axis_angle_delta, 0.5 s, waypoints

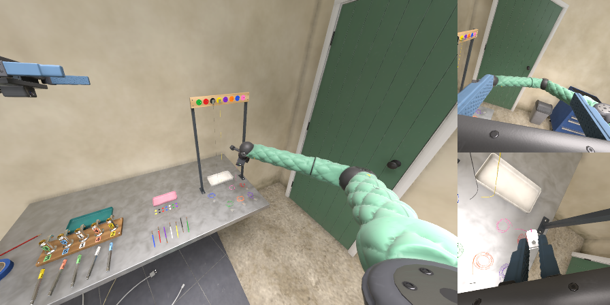R 915 -446 249, 55 -7 -83, 62 -63 47, 15. L 645 139 819, -2 -100 -7, -98 0 22, 110. Camera 142 -43 846, 79 -33 -51, -39 -92 0

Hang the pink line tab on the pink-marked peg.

right position: -1.8 -1.1 11.1; rotation: -0.56 -0.15 0.82 34.7; gripper: 1.0
left position: 0.0 0.0 0.0; rotation: -0.73 -0.68 0.06 0.1
